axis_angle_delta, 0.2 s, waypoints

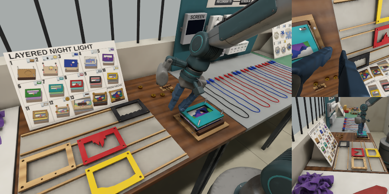R 386 169 108, 7 26 -96, 21 94 27, 24. Base. Camera -65 399 503, 78 -21 -59, -22 -97 5

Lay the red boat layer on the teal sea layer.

position: -2.1 5.0 -0.6; rotation: -0.01 0.03 1.00 24.3
base: 0.0 0.0 0.0
